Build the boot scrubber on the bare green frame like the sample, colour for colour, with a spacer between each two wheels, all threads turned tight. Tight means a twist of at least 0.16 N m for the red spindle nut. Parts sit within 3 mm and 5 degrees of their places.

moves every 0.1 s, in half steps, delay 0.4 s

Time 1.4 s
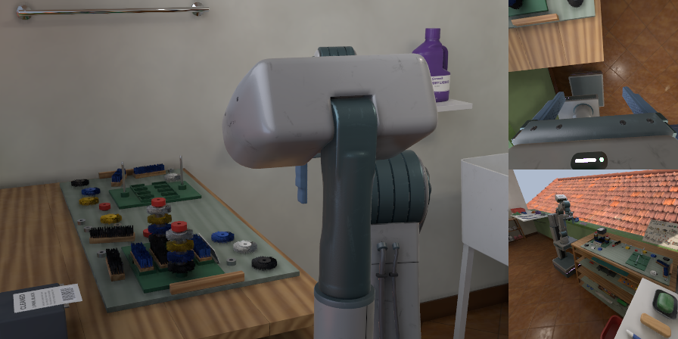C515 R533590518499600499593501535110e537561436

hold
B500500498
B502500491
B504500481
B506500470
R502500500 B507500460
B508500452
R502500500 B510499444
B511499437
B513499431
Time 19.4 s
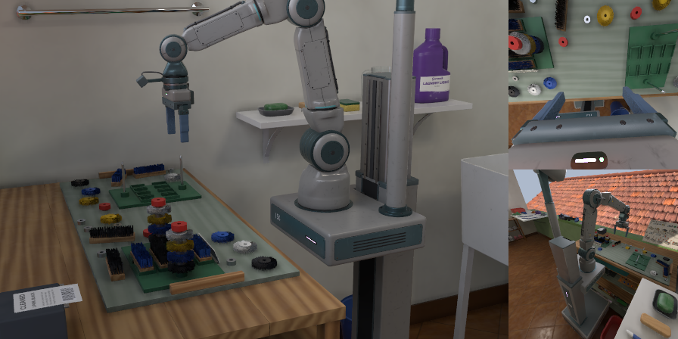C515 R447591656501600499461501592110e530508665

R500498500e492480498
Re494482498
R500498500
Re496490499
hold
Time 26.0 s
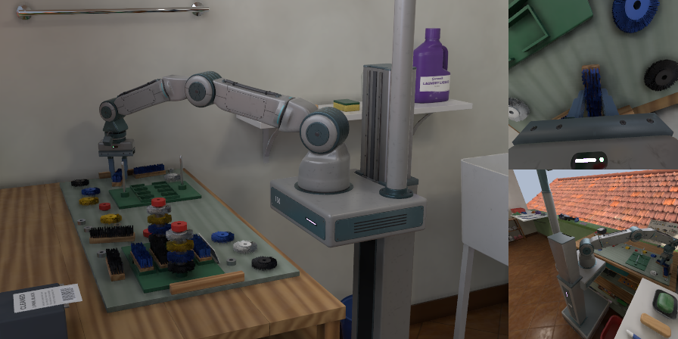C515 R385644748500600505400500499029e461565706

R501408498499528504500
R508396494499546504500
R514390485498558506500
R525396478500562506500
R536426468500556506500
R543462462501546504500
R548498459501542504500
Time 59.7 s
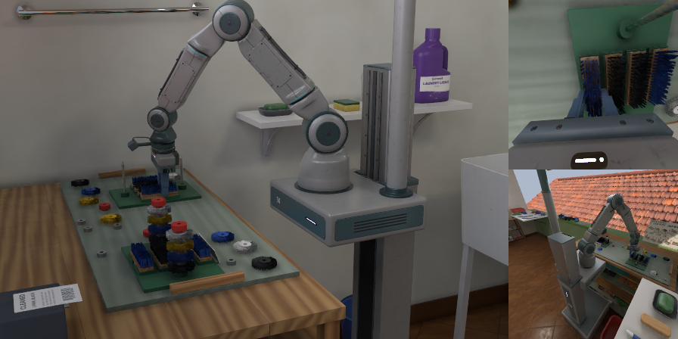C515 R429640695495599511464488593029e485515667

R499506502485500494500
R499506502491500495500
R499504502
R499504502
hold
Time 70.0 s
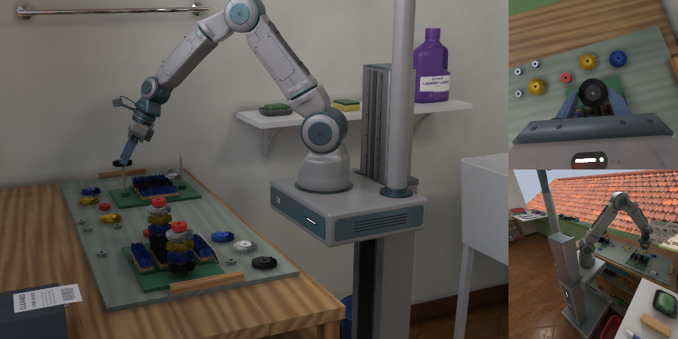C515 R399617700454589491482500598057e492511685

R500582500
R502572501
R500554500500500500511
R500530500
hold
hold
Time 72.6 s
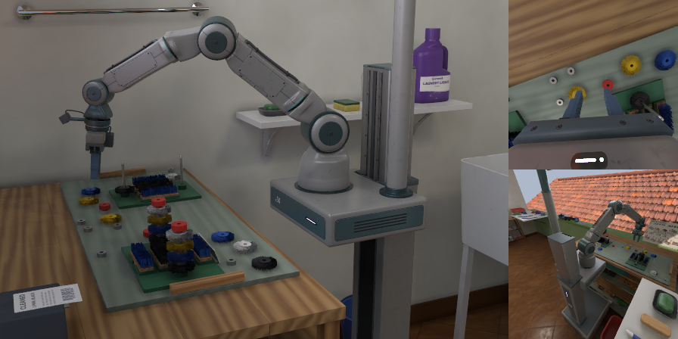C515 R386620663490599499487500599040e474526657

R493530481
R494516492
R496506499500500500500
hold
hold
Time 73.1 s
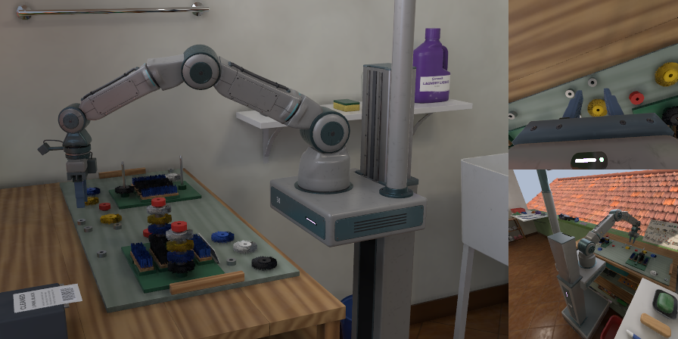C515 R381634648500600500488500599040e463543649

hold
R499522502
R499544504
R499556504
R499546504
R499526502
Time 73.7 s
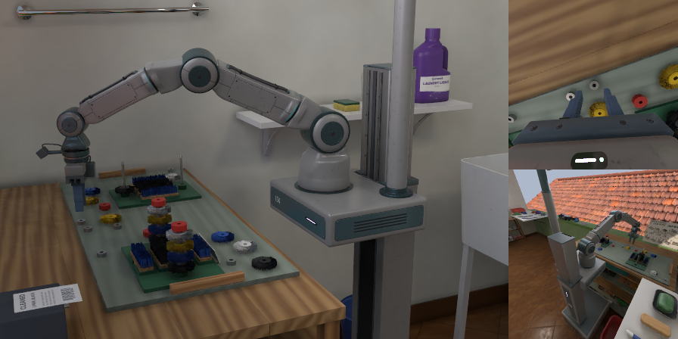C515 R380636647500600500488500599040e462545648

R500512500
hold
R500500500500500500460
R500498500
hold
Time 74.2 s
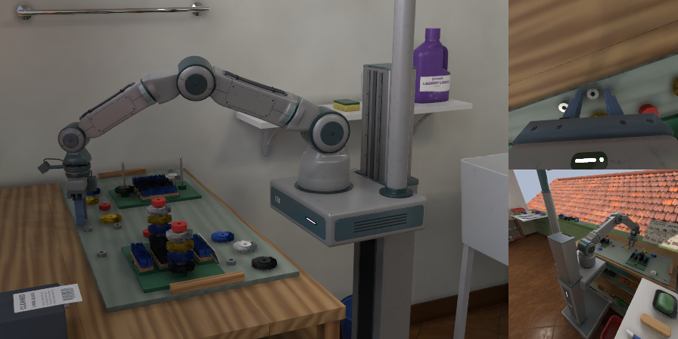C515 R380646648500600500488500599040e460550648

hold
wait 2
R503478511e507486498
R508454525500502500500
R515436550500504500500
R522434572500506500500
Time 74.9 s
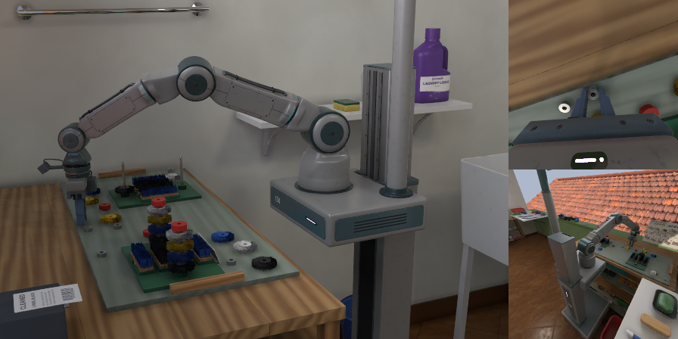C515 R380646648500600500488500599021e460551648

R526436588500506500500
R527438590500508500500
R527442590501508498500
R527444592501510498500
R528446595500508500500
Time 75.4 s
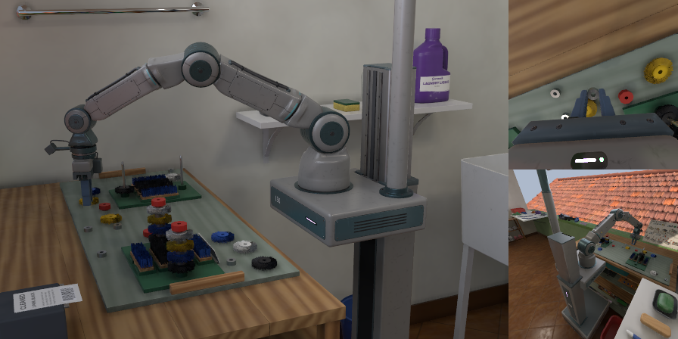C515 R383634659500600500491500600021e463542651

R529446593500508500500
R531450593500508500500
R527456590501508498500
R523474577
R516492554
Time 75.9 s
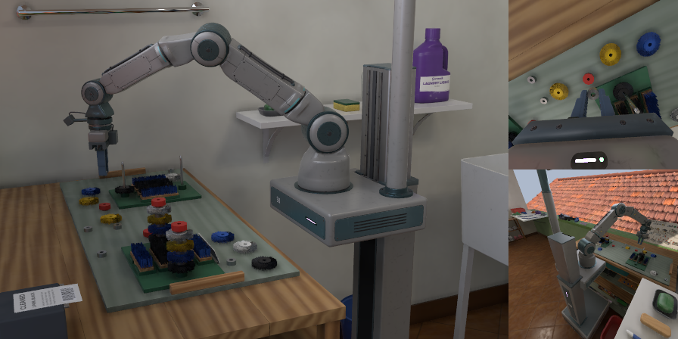C515 R390620682500600500498500600021e470530662

R507506527
R499510510
hold
R498504499
hold
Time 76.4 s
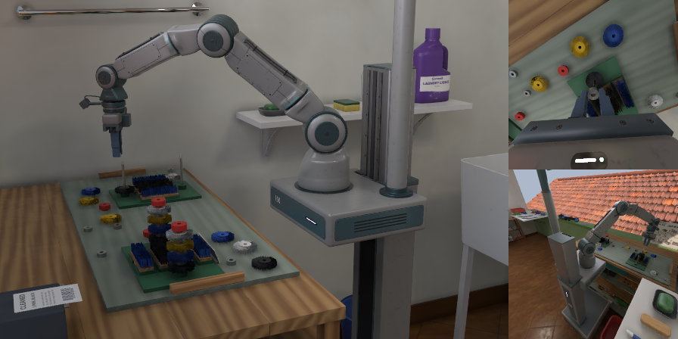C515 R396613700500600500502500600021e474525671

hold
R500502500
hold
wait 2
R513502499
R523504500
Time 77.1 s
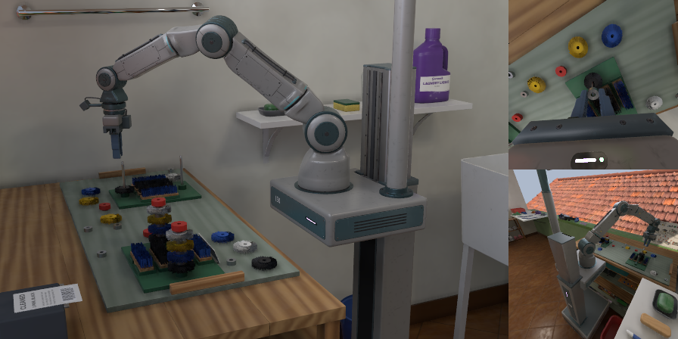C515 R396614701500600500502500600021e473526671

R523506500
R513508499
R502512499
R500512500
R500516500
R500518500
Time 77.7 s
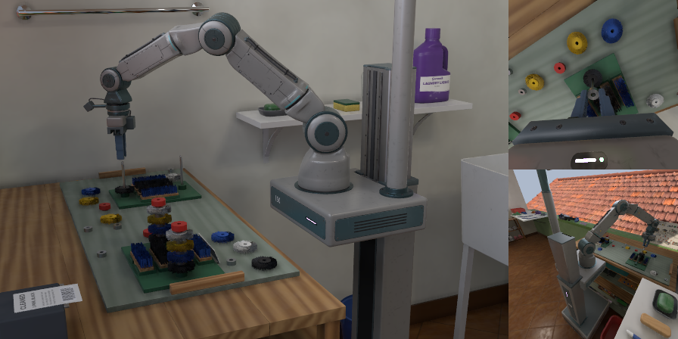C515 R399615701500600500502500600021e475524671

R500514500
hold
hold
hold
R500524500
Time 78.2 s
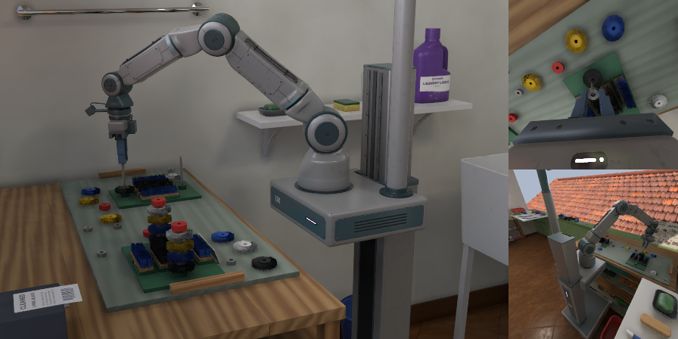C515 R399618700500600500502500600021e474525671

R500548500
R500568500
R500568500
R500560500
R500544500499500502512
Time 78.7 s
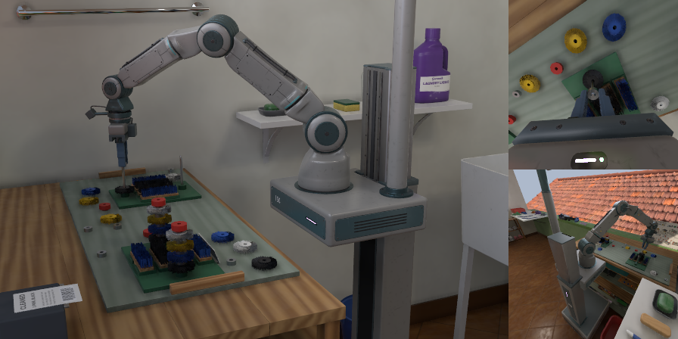C515 R400622700500600500502500600021e474525671

R500524500
hold
hold
hold
hold
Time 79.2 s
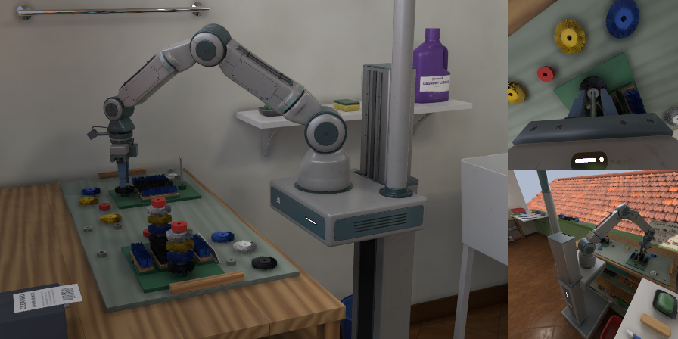C515 R399636700500600499502501600032e469531672

R500470500
R500438500502502501505
R498404501
R498390499499504502513
R493382502499506504500
R492382506501506504515
R483384508501506504500
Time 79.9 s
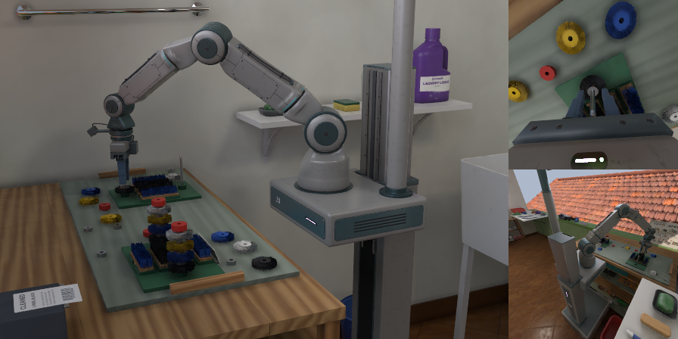C515 R399633701500600500502500600033e471529672

R472396513499506502508
R451446526499508504500
R434506536
R428560536501506504500
R433588534501506504500
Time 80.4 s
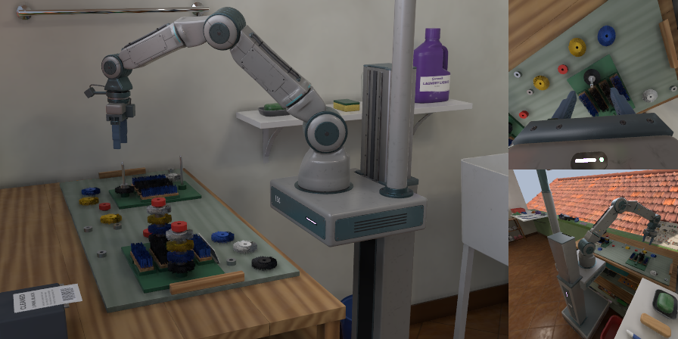C515 R398603701496600501507500600065e479520671

R442602530501506504500
R447606529501506504500
R449608528501506504500
R454604523500506506500
R466590518
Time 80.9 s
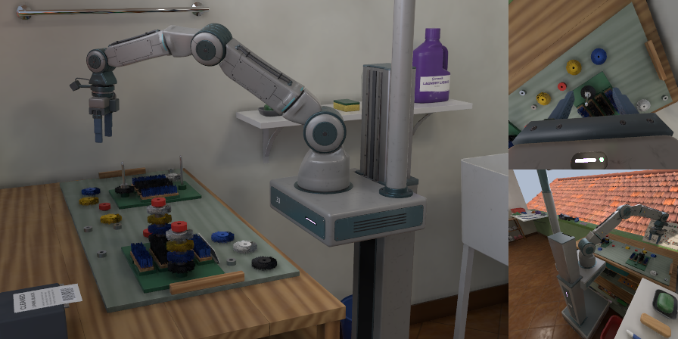C515 R383604709494600501512500599073e468533677

R476568510
R488540505
R493518502
hold
hold
